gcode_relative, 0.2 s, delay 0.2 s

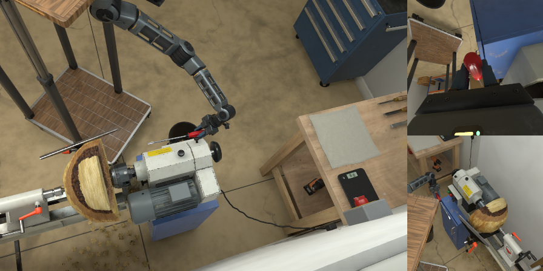R 851 -70 850, -38 -36 -85, 67 -75 2, 31. Camera 978 -786 2394, -6 42 -91, 88 45 15

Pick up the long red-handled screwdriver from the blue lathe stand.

G91 G1 X8.4 Y-11.3 Z53.8 A-4.6 B-5.7 C-12.0 S0.0
